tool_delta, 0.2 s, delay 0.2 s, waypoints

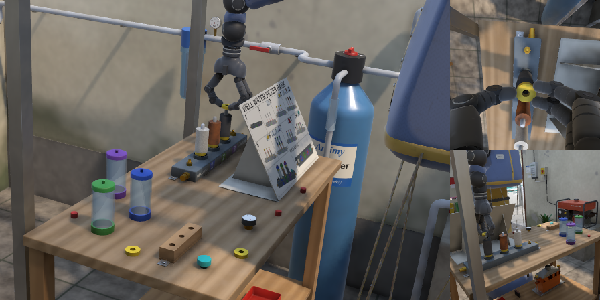R 58 640 2131, -1 100 0, 92 1 -40, 26, tips 0 -26 159, 15 23 160, -15 23 160. Base. Camera 798, 3 35 94, 100 -8 0

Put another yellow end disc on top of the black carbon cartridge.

R500500503500500500486t500503498i500498499m500497499 B500500500
